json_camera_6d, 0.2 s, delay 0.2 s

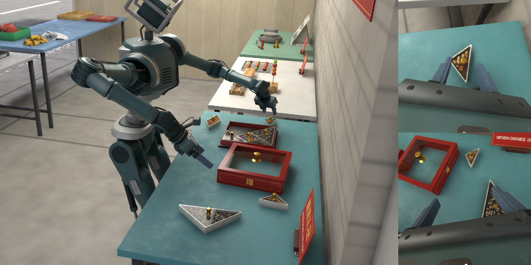R 20 88 1516, 67 59 45, 25 39 -88, 110. L 379 -113 2283, 34 54 77, 81 25 -53, 52. Base. Camera 903, 3 -91 -41
{"right": {"position": [0.020, 0.088, 1.516], "rotation": [0.698, -0.706, -0.117, 0.251, 0.394, -0.884], "gripper": 0.110}, "left": {"position": [0.379, -0.113, 2.283], "rotation": [0.481, -0.803, 0.352, 0.809, 0.252, -0.531], "gripper": 0.052}, "base": [0.000, 0.000, 0.000]}

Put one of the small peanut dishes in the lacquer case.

{"right": {"position": [0.020, 0.088, 1.516], "rotation": [0.698, -0.706, -0.117, 0.251, 0.394, -0.884], "gripper": 0.110}, "left": {"position": [0.383, -0.102, 2.297], "rotation": [0.482, -0.803, 0.349, 0.807, 0.253, -0.533], "gripper": 0.052}, "base": [0.000, 0.000, 0.000]}
